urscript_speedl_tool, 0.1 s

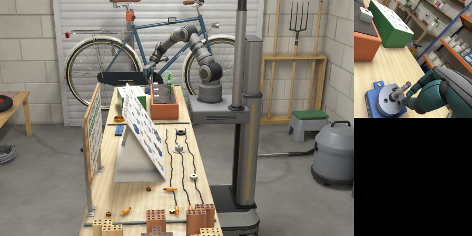R -174 690 2573, 2 99 -14, -82 -7 -57, 0, tips 13 32 104, 13 47 105, 5 37 56. Base. Camera 766, 0 34 94, 100 0 0

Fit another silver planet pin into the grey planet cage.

speedl(in_tool([0.006, 0.002, 0.028, 0.01, 0.06, 0.00]), a=5)
rq_move(255)
set_thumb([0.000, 0.000, 0.000])
set_index([0.000, 0.000, 0.000])
set_middle([0.000, 0.000, 0.000])
set_base([0.000, 0.000, 0.00])
